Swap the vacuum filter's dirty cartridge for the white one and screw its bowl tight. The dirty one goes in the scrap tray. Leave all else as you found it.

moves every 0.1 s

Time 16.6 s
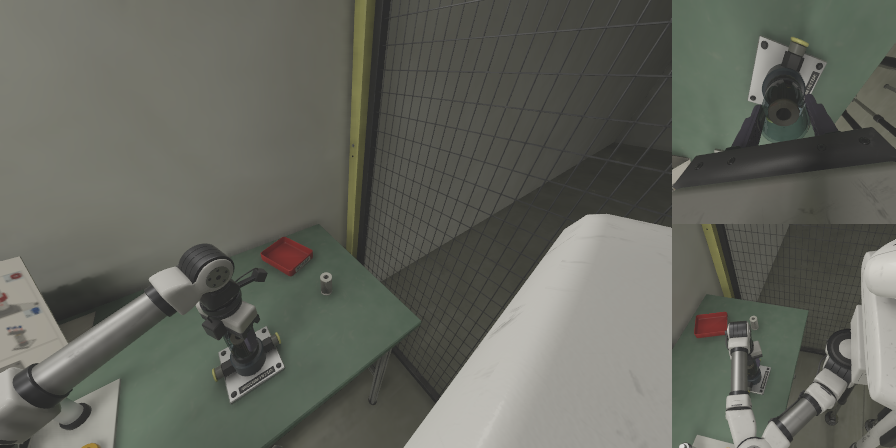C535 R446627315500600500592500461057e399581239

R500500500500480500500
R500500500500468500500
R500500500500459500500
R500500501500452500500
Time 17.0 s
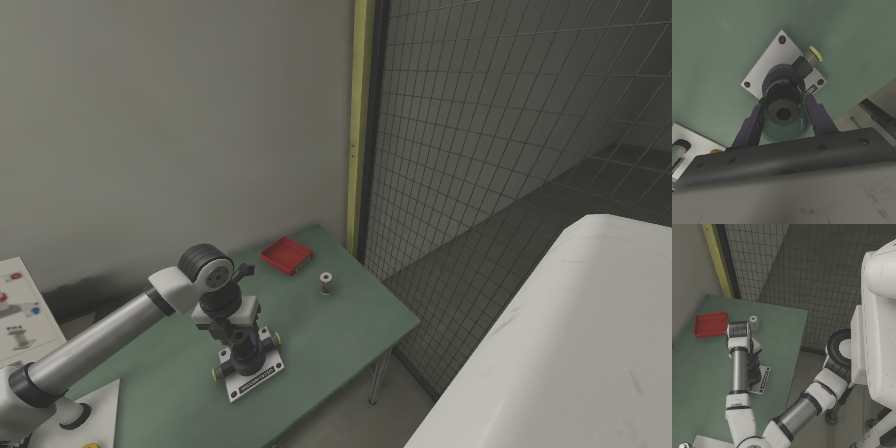C535 R446627315500600500600500510057e399579239

R500500501500447501500
R500500501500445501500
R500500500500445501500
R500500500500445501500
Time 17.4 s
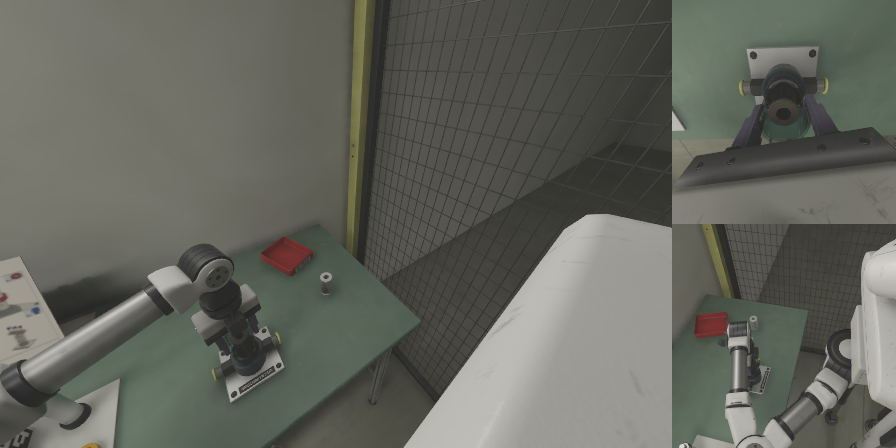C535 R446627315501600500562500578057e399575238

R500500501499445501500
R500500501499445501500e500492501
R500500501499445501500
R500500500499445501500
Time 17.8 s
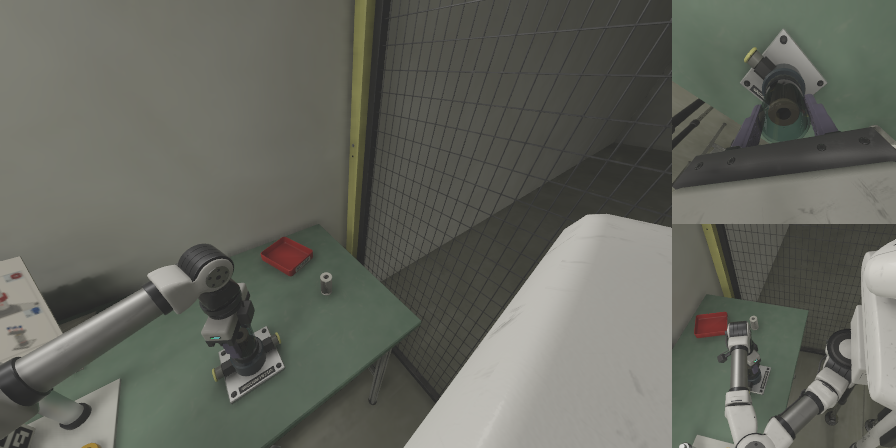C535 R446627315500600501486499599057e399571238

R500500500499444500500
R500500500499444500500
R500500500499445500500
R500500500499445500500
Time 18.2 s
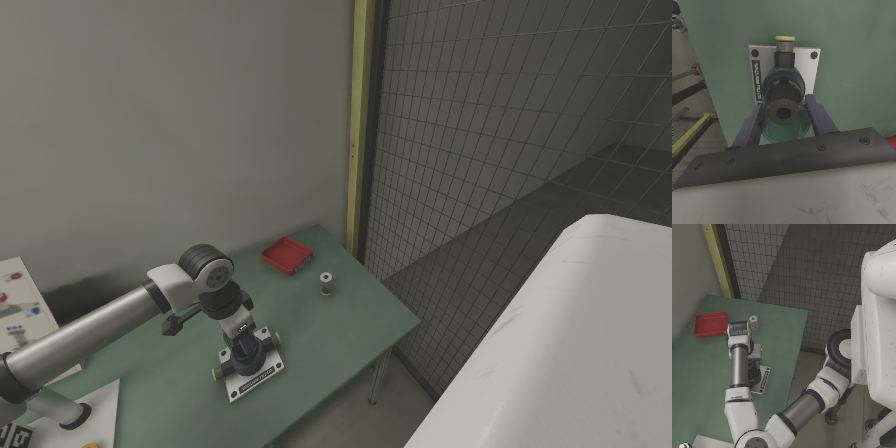C535 R446627315500600501418499558057e400565237

R500500500499445500500
R500500500499445500500
R500500500499445500500
R500500500499444500500
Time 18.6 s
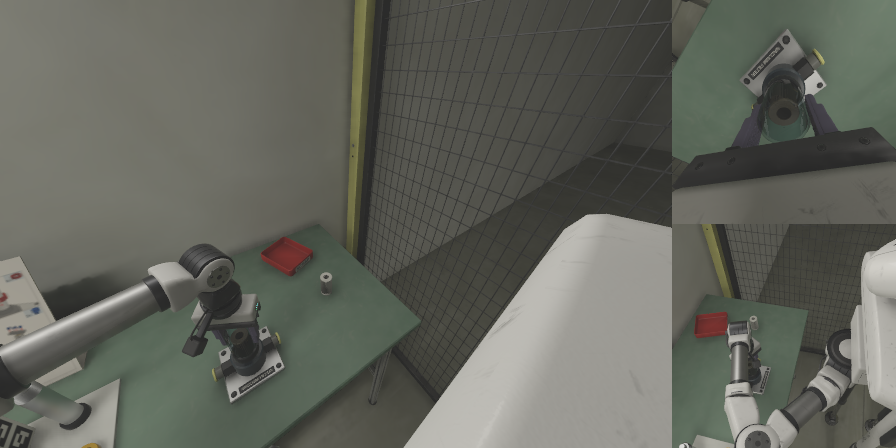C535 R446627315500600501402500480057e402559237

R500500500499444499500
R500500500499445499500e504487501
R500500500499445499500e501499501
R500500500499445500500e498505500
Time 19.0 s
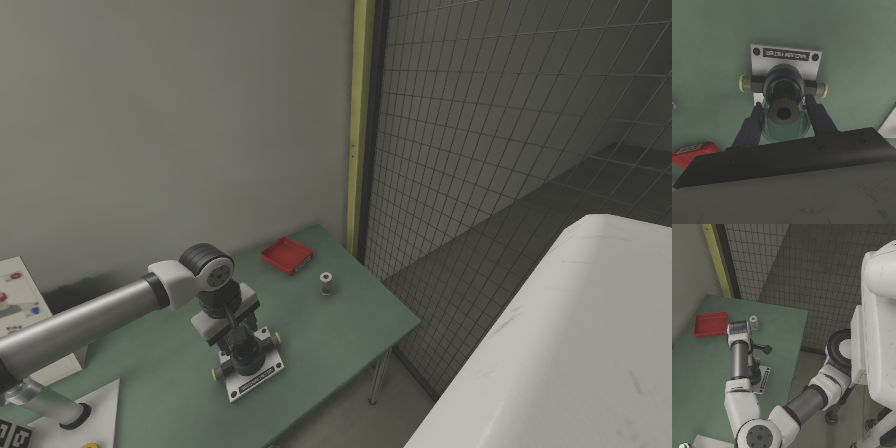C535 R446626315499600501447500415057e403553237

R500500500500445500500
R500500500500445500500e499500499
R500500500500444500500e498505500
R500500500500444500500
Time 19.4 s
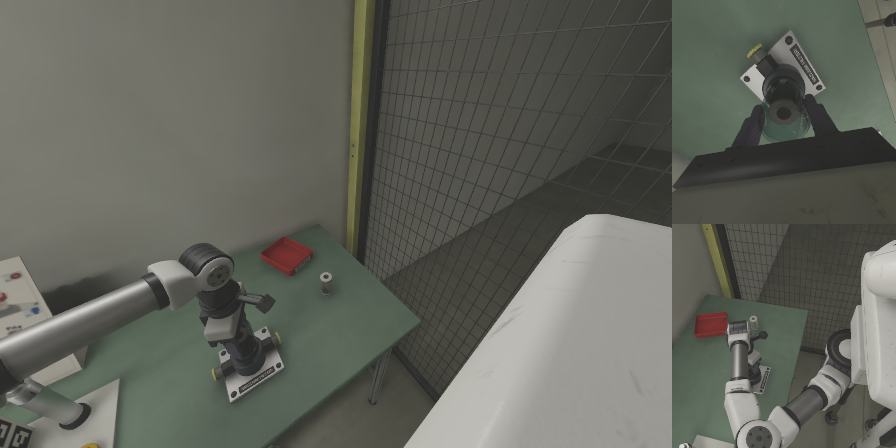C535 R446626315500600500526500403057e403554237

R500500500500449500510
R500500500500468500500
R500500500500488500500
hold
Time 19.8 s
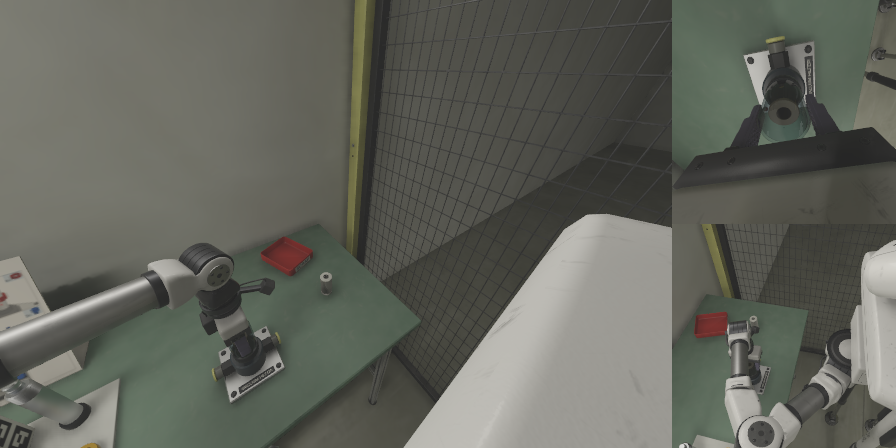C535 R446626315500600500561500420065e404550237

R500500500500500500500
hold
R500500500500504500500
R500500500500523500500
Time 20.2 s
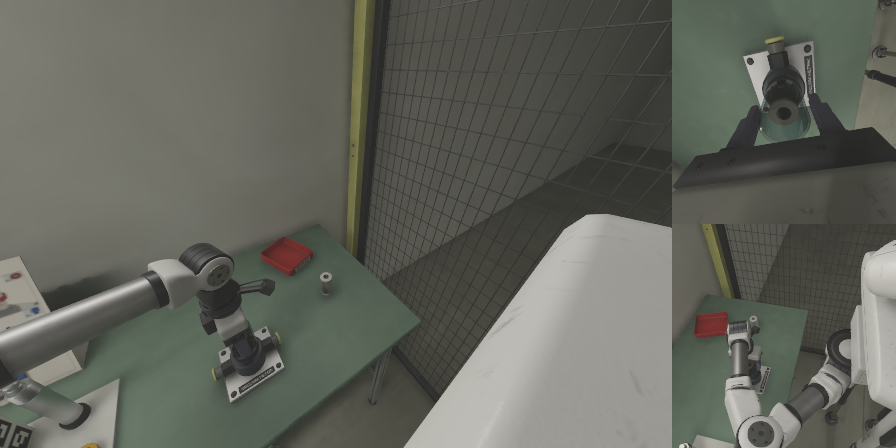C535 R446626315500600500556500417067e404550237

R500500500500543500500e495517502
R501500501500553499500
R500500501500554499500
R500500500500555500500
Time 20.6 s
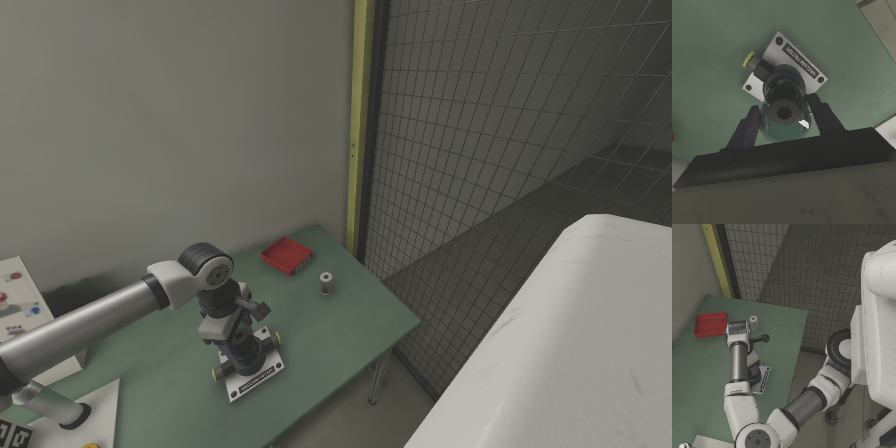C535 R446626315500600500483500401067e402558237

R500500500500555500500
R501500500500555500500
R500501500500555500500
R500501500500555500500e496517500
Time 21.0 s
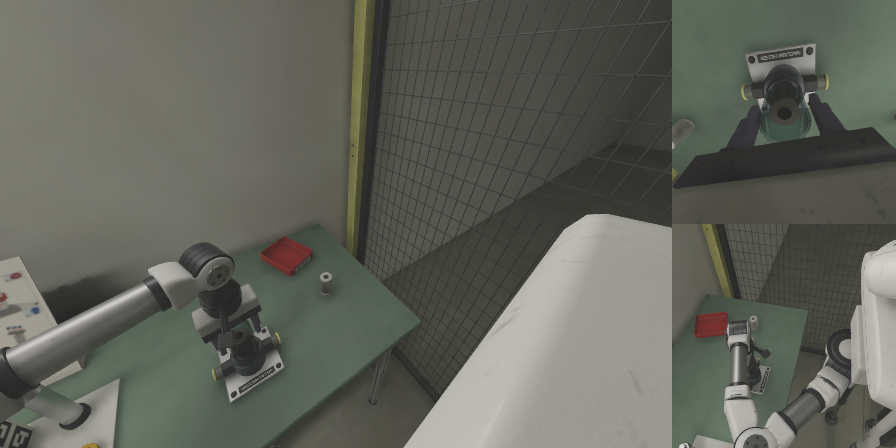C535 R446627315500600500417500445067e401563238

R500500500500555500500
R500500500500555499500
R500500500500555499500
R500500500500555500500
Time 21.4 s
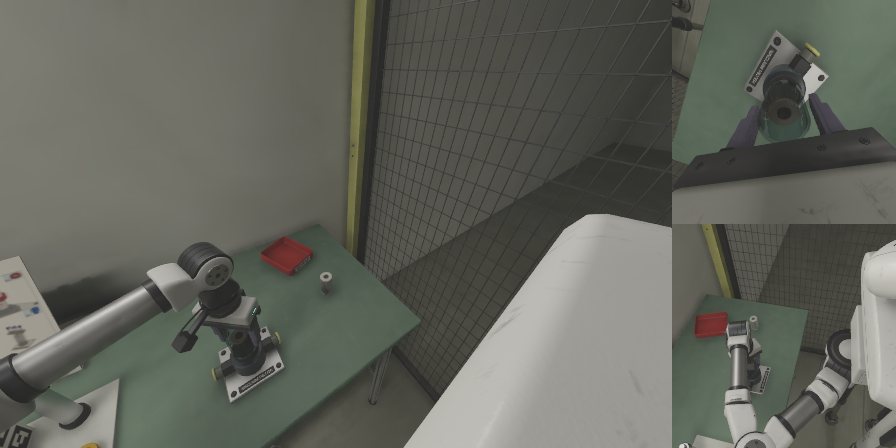C535 R446626315500600500402500522067e400569238

R500500500500555500500
R500500500500555500500
R500500500500555500500
R500500500500555499500
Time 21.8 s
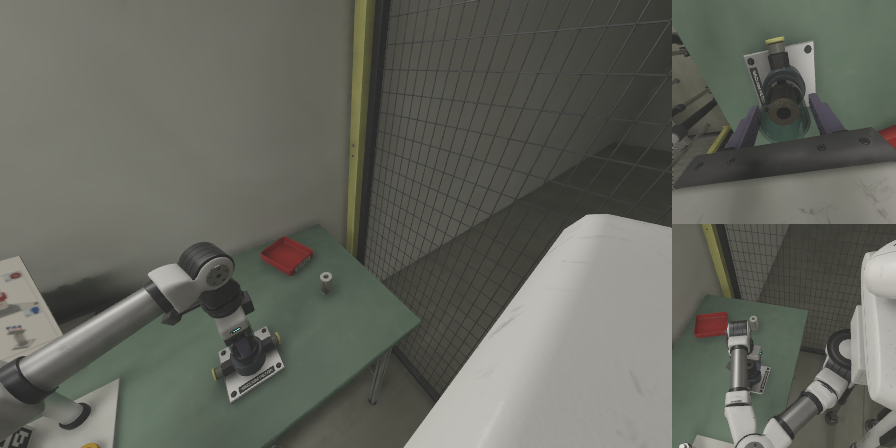C535 R446626315500600500449500586067e399573239

R500500500500554499500
R500500500500554500500e499512502
R500500500500555500500
R500500500500555500500
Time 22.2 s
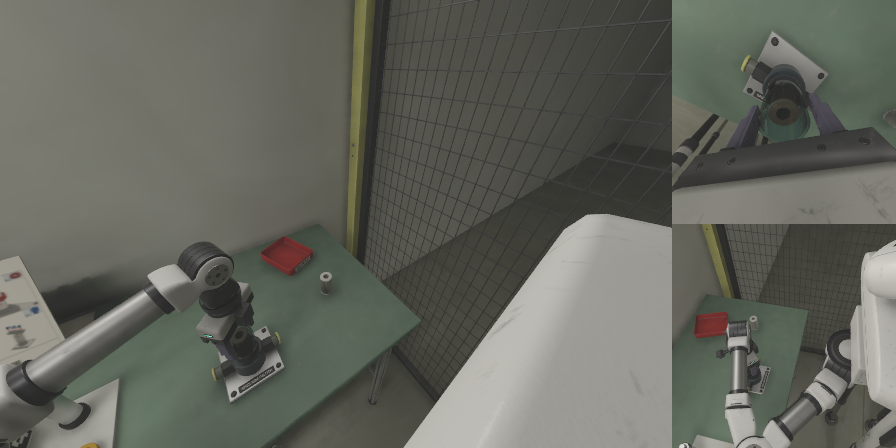C535 R446626315500600500527500596067e399578239

R500500500500551500500
R500500500500533500500
hold
R500501500500502500500
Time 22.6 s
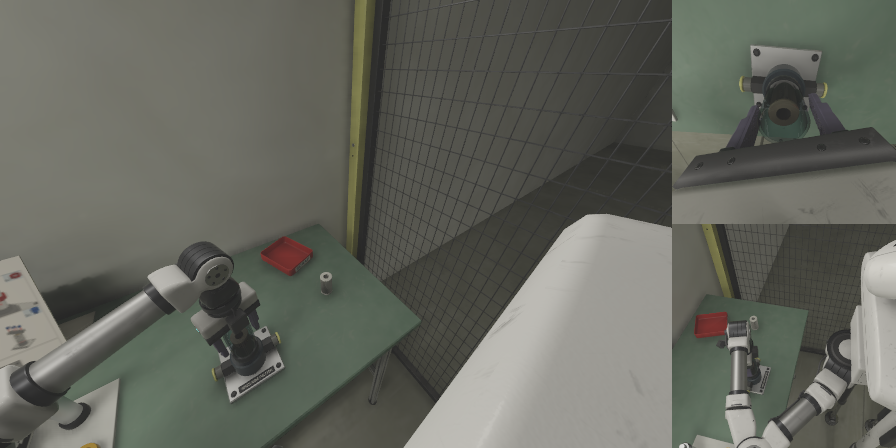C535 R446626315500600500562500579067e399580240

R500501500500500500460
R500500500500500500460
R500500500500499500460
hold
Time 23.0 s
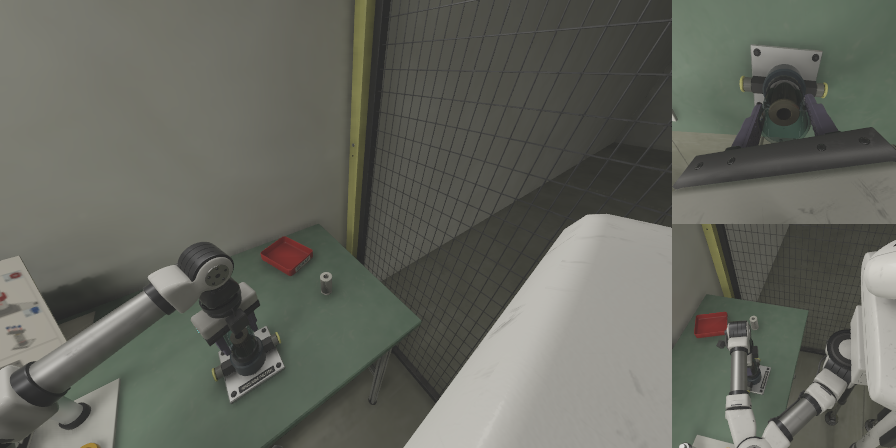C535 R446626315500600500561500579056e399580240

R501500500500500500460
R501500500500500500490
R501500500500496500490
R501500500500478500490
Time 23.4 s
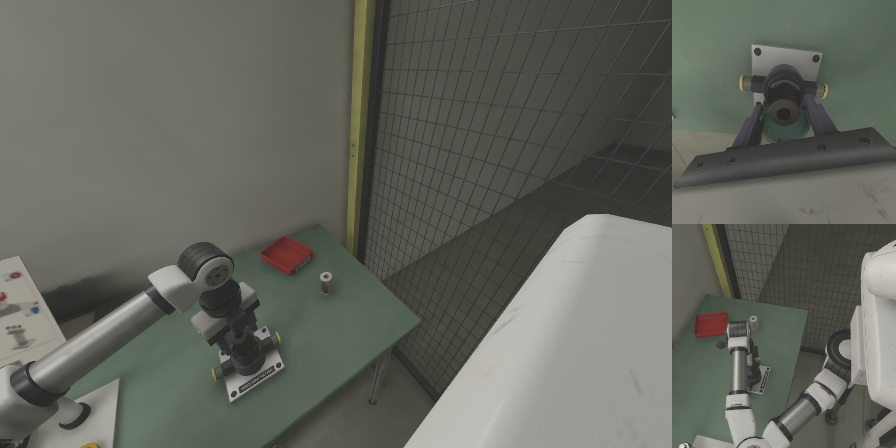C535 R446626315500600500557500582056e399580240

R501500500500458500500
R501500500500447500500e500492498
R501500500500444500500
R501500500500444500500
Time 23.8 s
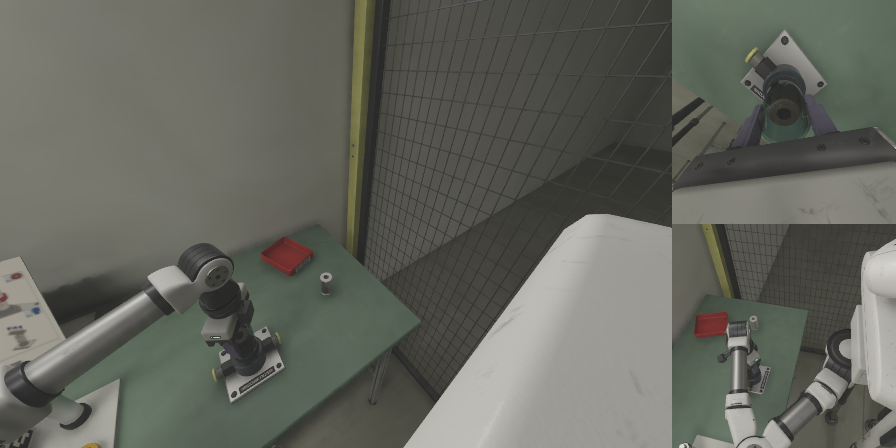C535 R446627315500600500484500599056e399577239

R501500501500444500500e501491500
R501500501500445500500
R500500501500445500500
R500500501499444500500
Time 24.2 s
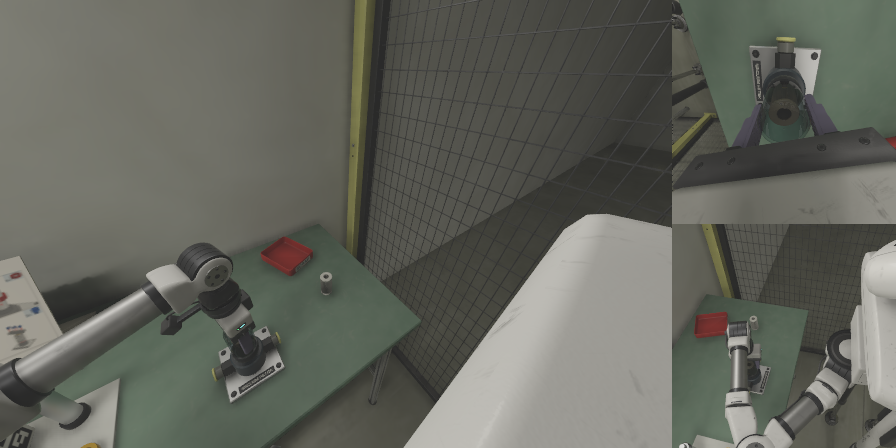C535 R446626315500600501418500557056e399573238

R500500501499444500500e501490501
R500500501499444500500
R500500501500444500500
R500500501500444500500
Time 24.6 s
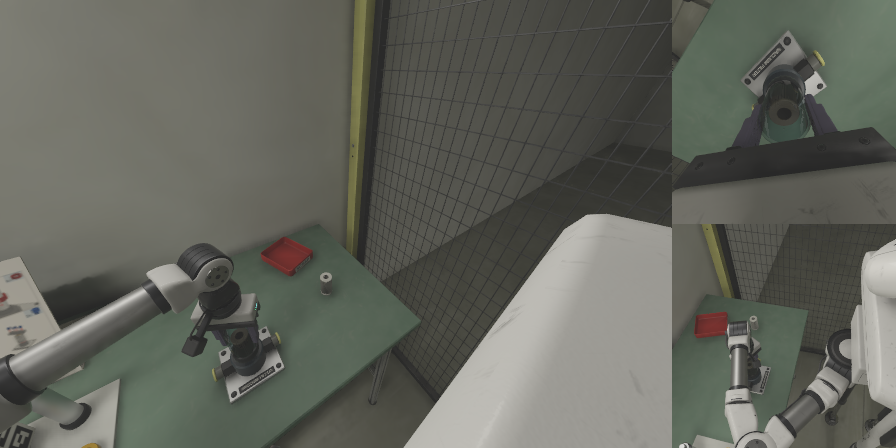C535 R446627315500600501402500479056e400568237

R500500501499445500500
R500500501499445500500e502488501
R500500501500445501500
R500500501500445501500
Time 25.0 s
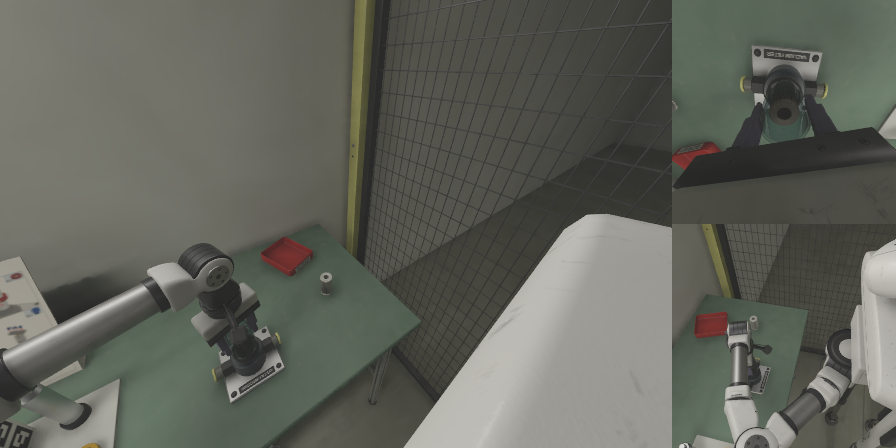C535 R446627315500600501447501415056e401563237

R500500500499444500500
R499500500499444500500
R499500500499445500500e504486500
R499500500499445501500
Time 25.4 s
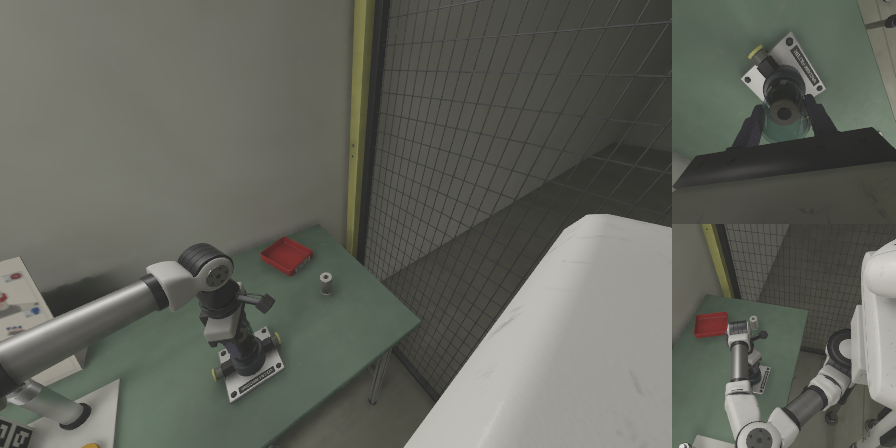C535 R446626315500600501526501403056e403556237

R499500500499449501510
R500500500499467500500
hold
hold
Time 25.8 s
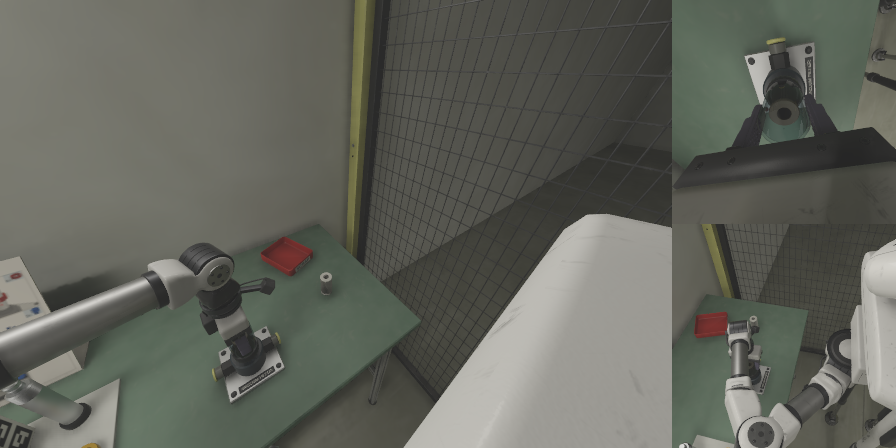C535 R446626315500600501561501421059e404551237

hold
hold
hold
hold
R500500500500522500500
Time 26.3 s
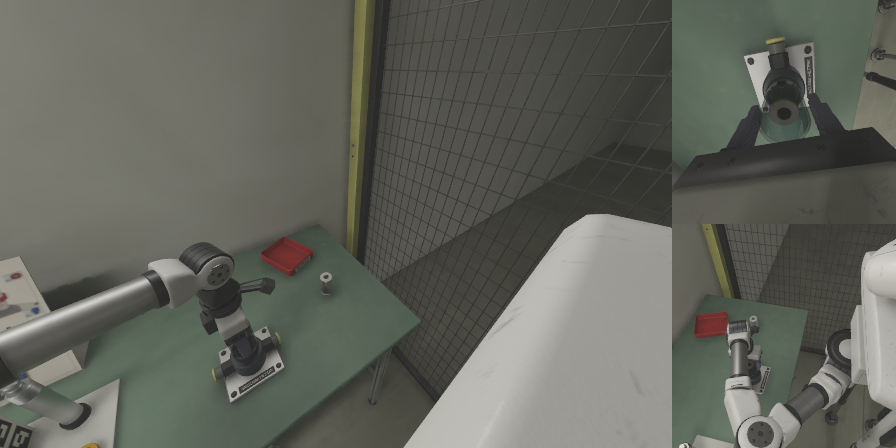C535 R446626315500600500560500420066e404551237

R500500500500545500500
R500500500500554500500e494520501
R500500500500555500500
R500500500500555500500
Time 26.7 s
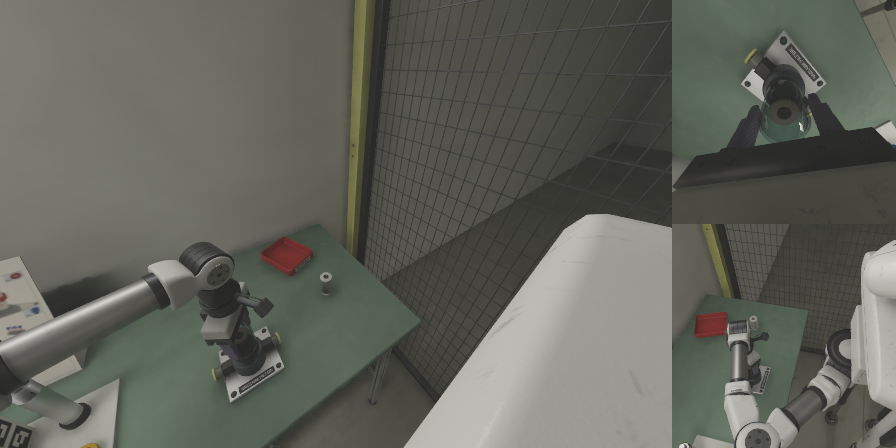C535 R446626315500600500493500400066e402558237

R500500500500555500500
R500500500500555499500
R500500500500555499500
R500500500500555500500
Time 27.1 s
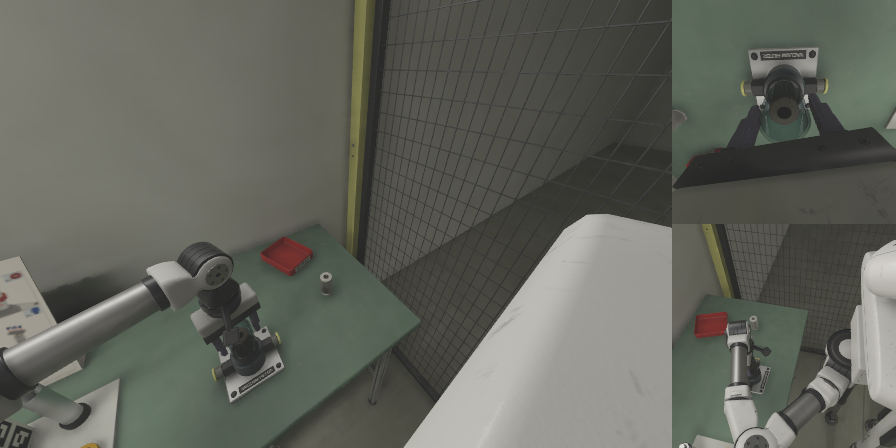C535 R446626315500600500423500436066e401564237

R500500500500555500500
R500500500500555500500e497516501
R500501500500555500500
R500501500500555500500
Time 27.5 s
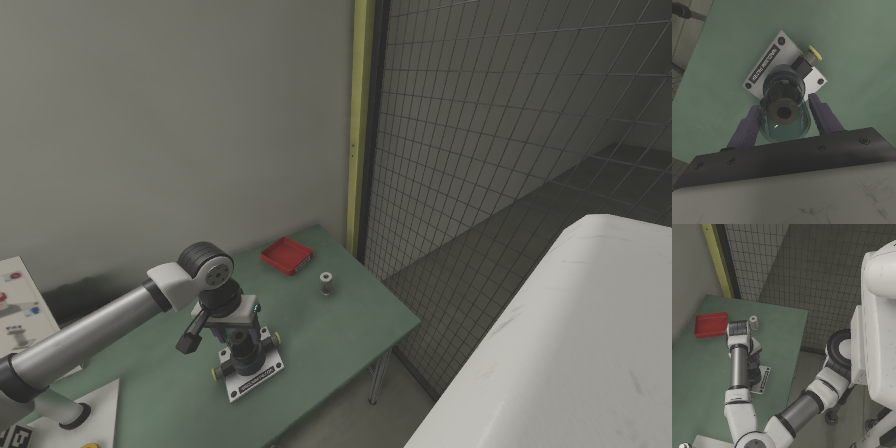C535 R446626315500600500401500512066e400570238

R500500500500555499500
R500500500500555499500
R500500500500555500500
R500500500500555500500
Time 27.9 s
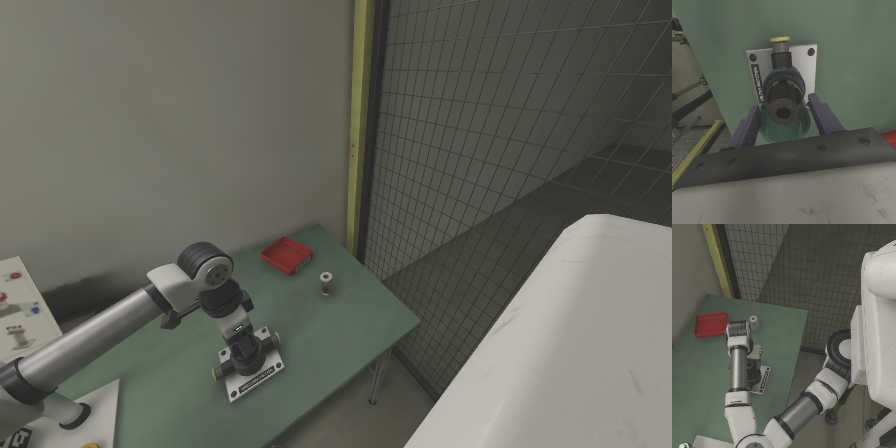C535 R446626315500600500441500580066e399574239

R500500500500555500500
R500500500500554500500
R500500500500555500500e500512504
R500500500500555500500
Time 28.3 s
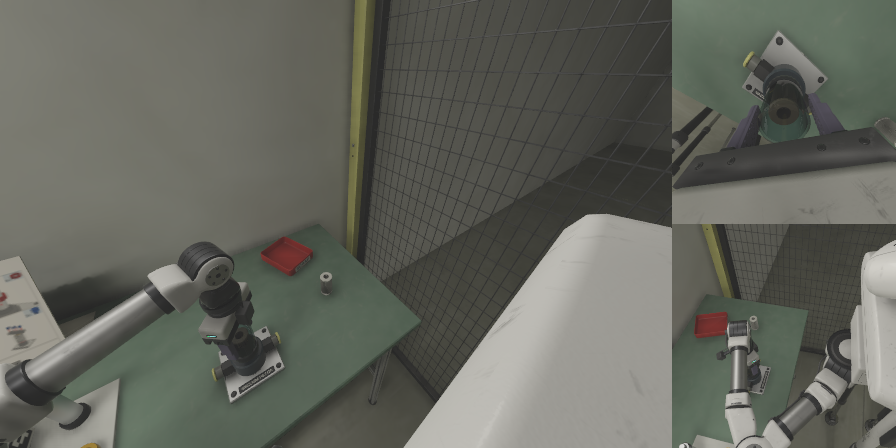C535 R446626315500600500517500599066e399578239

R500500501500551499500
R500500500500532500500
R500500500500512500500
hold
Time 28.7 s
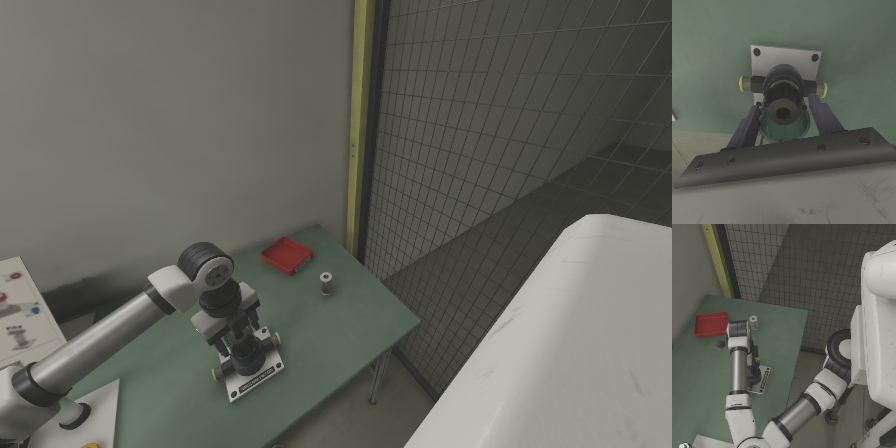C535 R446626315500600500562500579066e399581240

R500500500500500500460
R500500500500500500460
R500500500500500500460
R500500500500500500460
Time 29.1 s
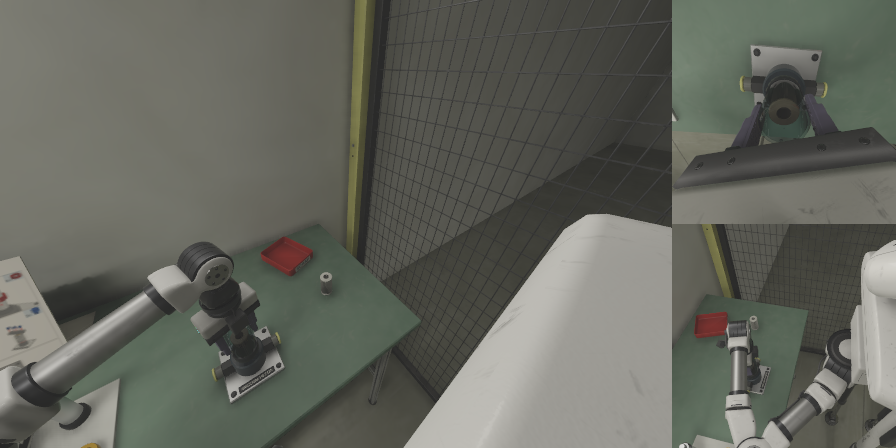C535 R446626315500600500562500579057e399581240

R500500500500500500490
R500500500500500500490
R501500500500496500490
R501500500500477500500
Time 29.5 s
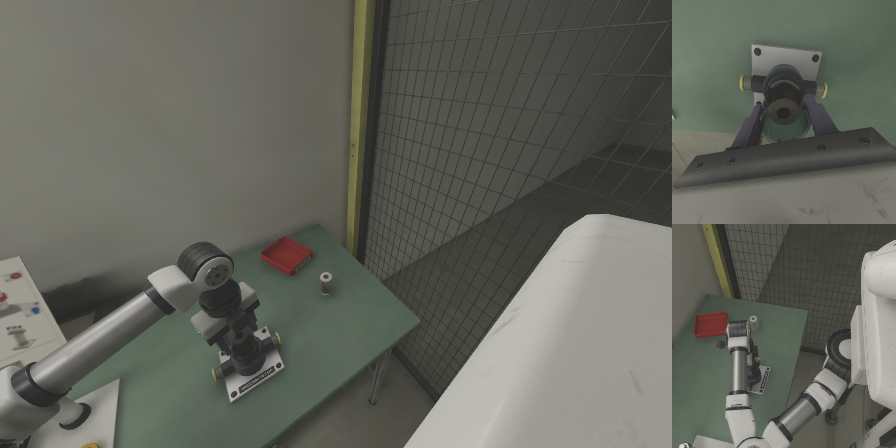C535 R446626315500600500557500582057e399581240

R500500500500457500500
R500500500500447500500
R500500500500445500500e501492499
R501500500500445500500
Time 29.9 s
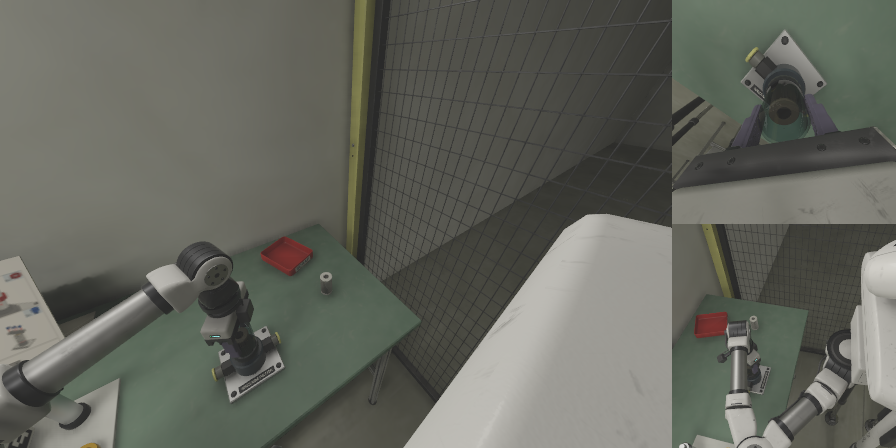C535 R446626315500600500484500599057e399577239

R501500500500445500500
R500500500499445500500
R500500501499445500500e501491502
R500500501499445500500
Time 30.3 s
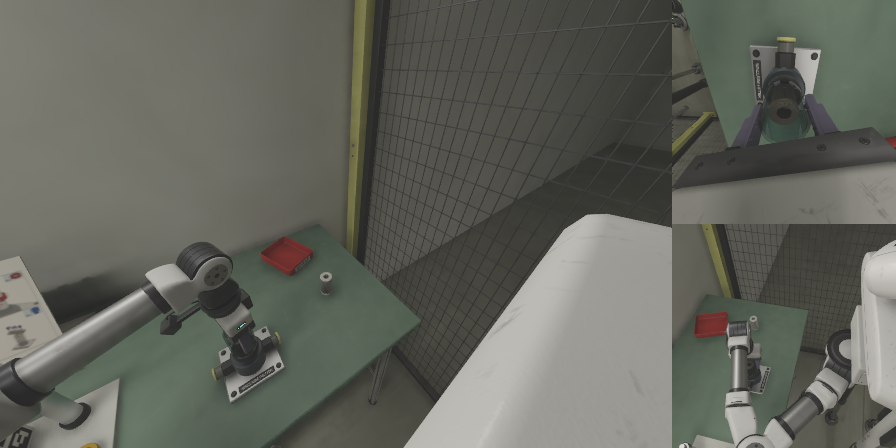C535 R446626315500600501417500556057e399573238

R500500501499445500500
R500500500499445500500
R500500500499445500500
R500500501499445500500e502489502
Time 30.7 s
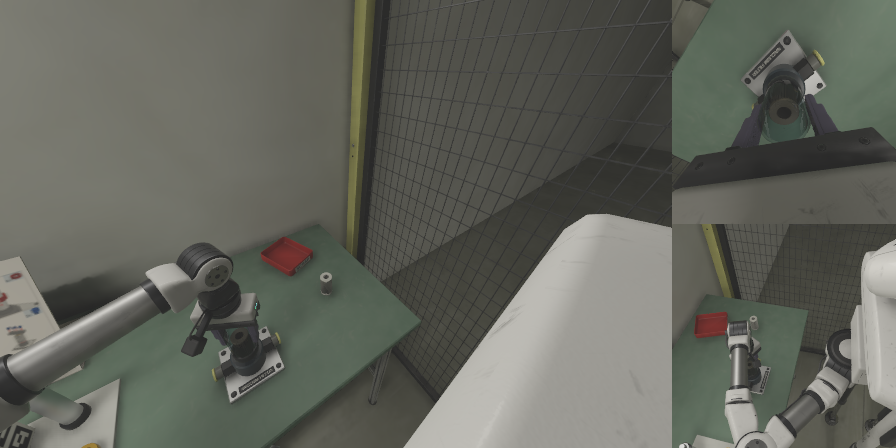C535 R446626315500600501402500479057e400568237

R500500501499445500500
R500500501499445500500
R500500500499445500500
R500500500499445500500
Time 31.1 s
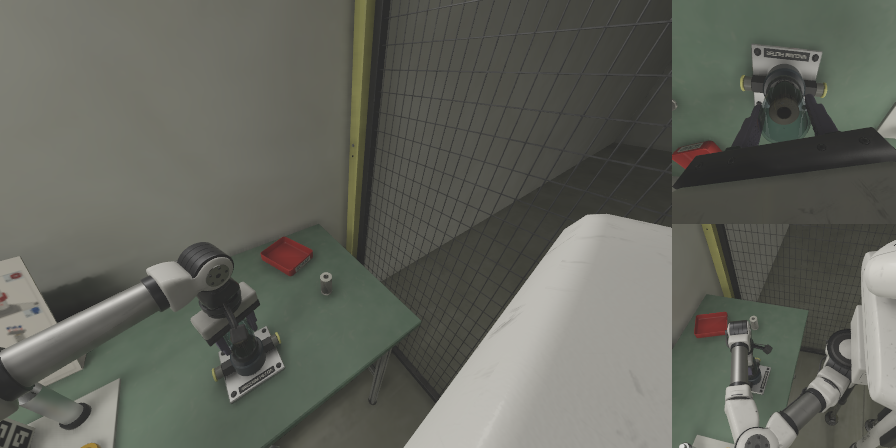C535 R446626315500600501448501415057e401562237

R500500500499445500500e503487501
R500500500499445500500
R500500500499445500500
R500500500499445500500
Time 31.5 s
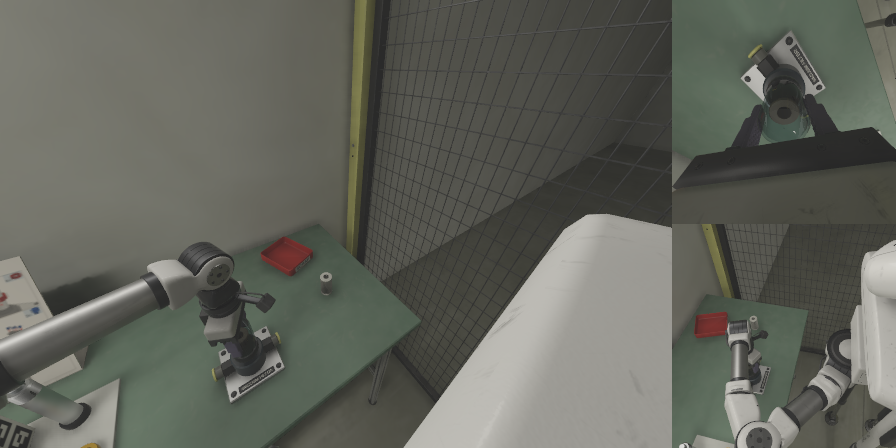C535 R446626315499600501525501403057e403555237

R500500500499448500510
R500500500499467500500
hold
hold
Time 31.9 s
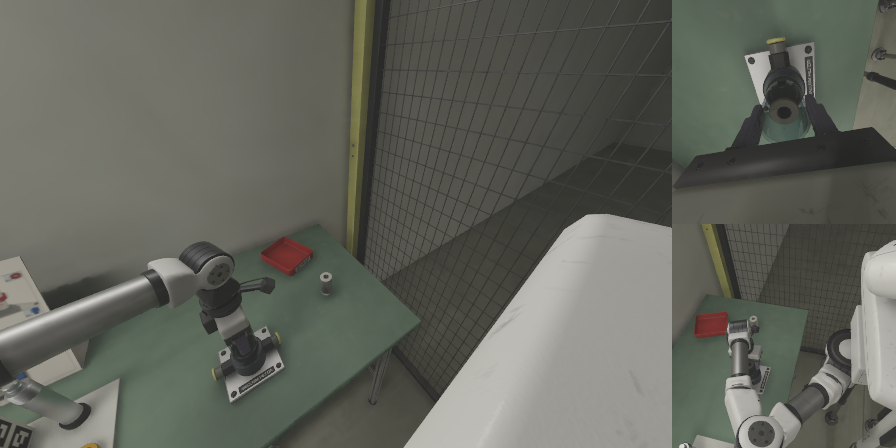C535 R446626315499600500561501420057e405550237

hold
hold
hold
hold
